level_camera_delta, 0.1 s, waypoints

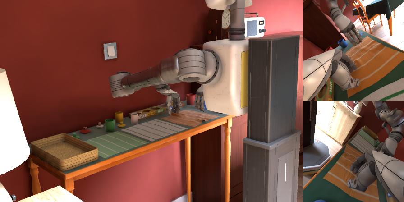R 281 549 1982, 0 100 0, -74 0 -67, 30, tips 15 28 134, 25 74 136, 6 74 135, -12 75 132. L 96 548 1933, 0 100 -1, -74 -1 -67, 30, tips 15 -27 134, 24 -74 136, 6 -73 136, -11 -74 131. Base. Camera 596, -1 24 97, 100 4 0

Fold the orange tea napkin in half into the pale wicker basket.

R502498483499500500499t500500500i500499499m500500500r501499500 L502499514501500500499t500500500i500500500m500499500r500501500 B500501500
